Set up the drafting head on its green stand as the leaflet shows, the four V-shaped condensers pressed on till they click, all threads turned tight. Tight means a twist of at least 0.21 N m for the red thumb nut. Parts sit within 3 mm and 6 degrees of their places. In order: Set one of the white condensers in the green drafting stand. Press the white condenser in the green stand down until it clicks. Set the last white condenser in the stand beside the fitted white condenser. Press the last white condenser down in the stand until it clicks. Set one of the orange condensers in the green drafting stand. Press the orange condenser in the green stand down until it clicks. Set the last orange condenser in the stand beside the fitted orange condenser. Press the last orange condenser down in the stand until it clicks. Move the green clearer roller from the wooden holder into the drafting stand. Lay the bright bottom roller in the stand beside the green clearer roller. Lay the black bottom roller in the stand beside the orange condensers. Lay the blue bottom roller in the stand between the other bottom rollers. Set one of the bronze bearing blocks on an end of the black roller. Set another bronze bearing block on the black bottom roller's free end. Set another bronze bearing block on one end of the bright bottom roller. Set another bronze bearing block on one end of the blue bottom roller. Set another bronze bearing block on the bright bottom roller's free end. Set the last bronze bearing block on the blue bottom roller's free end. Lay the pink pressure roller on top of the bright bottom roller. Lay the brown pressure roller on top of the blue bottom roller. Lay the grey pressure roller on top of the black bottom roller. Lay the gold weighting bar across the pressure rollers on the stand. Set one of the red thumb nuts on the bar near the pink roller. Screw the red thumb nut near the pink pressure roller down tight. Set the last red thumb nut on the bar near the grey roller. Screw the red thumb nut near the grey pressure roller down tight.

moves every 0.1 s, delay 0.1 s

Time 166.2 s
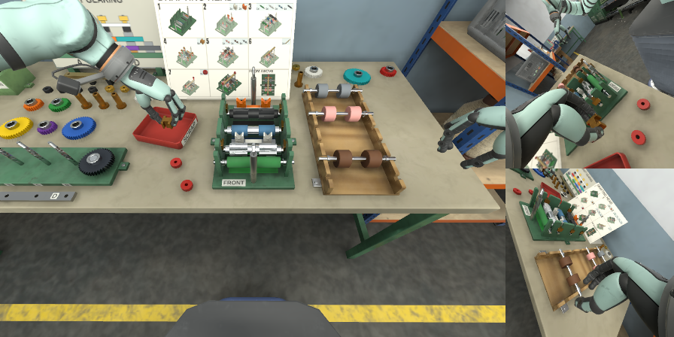C556 R585567304500600500459500591025t512520605i518558606m503558605e633560233 L457578340499600500400499503017t513477604i518448605m503447605e392528284 E500542

L548500526501498499500e540516533
L545502524501498500500e541513528
L533505518501498500500e532512519
L520508510e520515512
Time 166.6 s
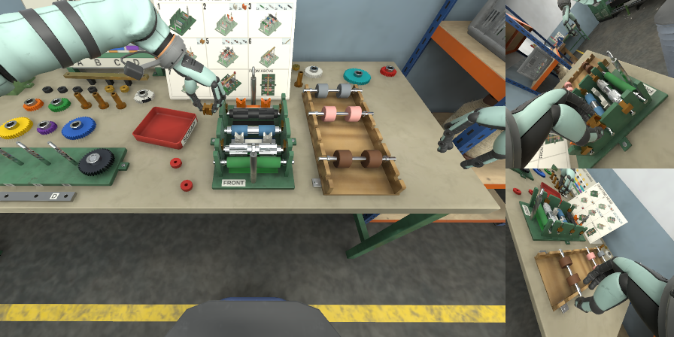C556 R585567304500600500459500591025t512520605i518558606m503558605e633560232 L476579351499600499400499500017t513477604i518448605m503447605e408534296 E500542

L508506504
hold
hold
hold
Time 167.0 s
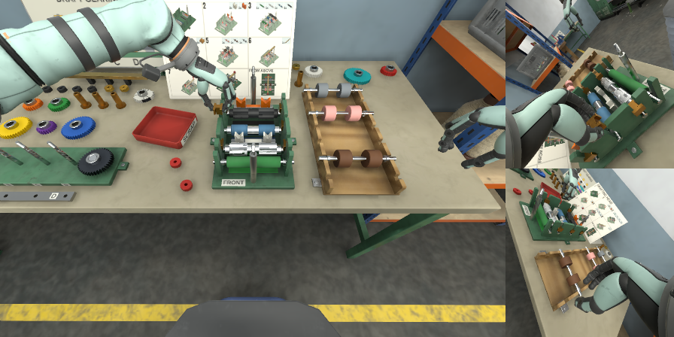C556 R585566304500600500459500591025t512520605i518558606m503558605e633559232 L478581352499600500400499500017t513477604i518448605m503447605e410536297 E500542

hold
hold
R499498499
L498499499
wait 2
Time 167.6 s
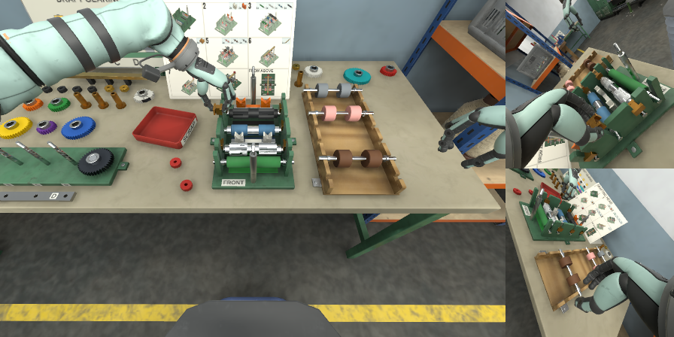C556 R585566304500600500459500591025t512520605i518558606m503558605e633559232 L478581352499600500400499500017t513477604i518448605m503447605e410536297 E500542

hold
L500501500500499499500
L501503501
L501504500500499499500
L500505499
